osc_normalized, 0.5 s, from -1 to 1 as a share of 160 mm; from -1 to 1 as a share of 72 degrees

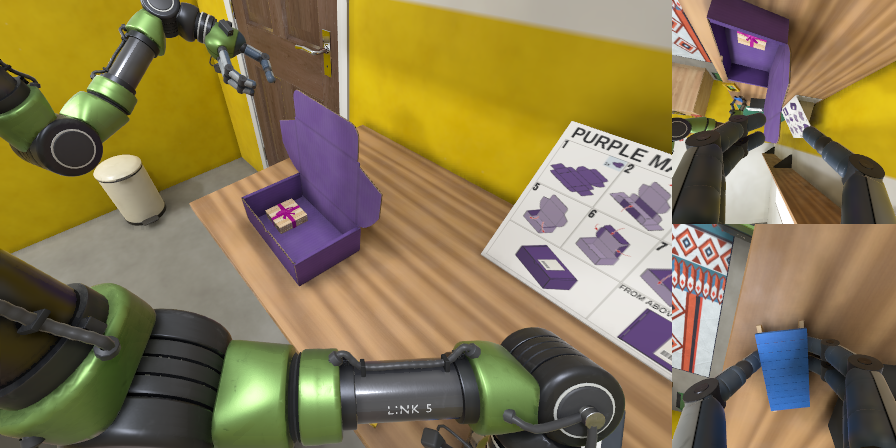R 389 -521 838, -1 1 -100, 90 44 0, 40, tips 0 -29 145, 12 28 147, -12 29 147. L 558 221 1102, 17 -81 -56, 98 21 0, 40, tips 0 29 146, 12 -28 147, -12 -28 147. Base. Camera 247 -448 1371, 42 56 -71, 78 -63 -3

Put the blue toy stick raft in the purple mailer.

[-0.031, 0.079, 0.108, 0.000, 0.001, 0.045, 0.61, 0.000, 0.000, 0.000, 0.000, -0.017, -0.002, 0.000, -0.017, -0.002, 0.000, 0.000, 0.000, 0.000, 0.000, 0.000, 0.36, 0.000, 0.000, 0.000, 0.000, 0.000, 0.000, 0.000, 0.000, 0.000, 0.000, 0.000, 0.000]
